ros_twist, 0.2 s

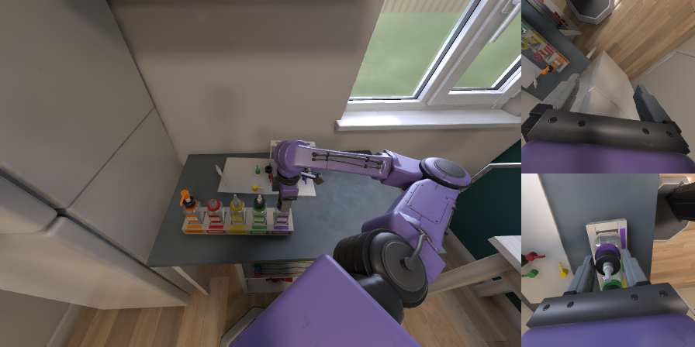R 337 -325 156, 0 0 -100, -82 57 0, 47. L 379 250 534, 0 0 -100, 0 100 0, 94. Base. Head -38 46. Camera 114 -49 655, 55 -43 -72, -61 -79 0

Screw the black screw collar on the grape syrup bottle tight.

right_twist: {linear: {x: 0.000, y: 0.000, z: 0.000}, angular: {x: 0.00, y: 0.00, z: 2.11}}
right_gripper: {position: 0.047}
left_twist: {linear: {x: 0.000, y: 0.000, z: 0.000}, angular: {x: 0.00, y: 0.00, z: 0.00}}
left_gripper: {position: 0.094}
cmd_vel: {linear: {x: 0.000, y: 0.000}, angular: {z: 0.00}}
head: {pan: 0.00, tilt: 0.00}
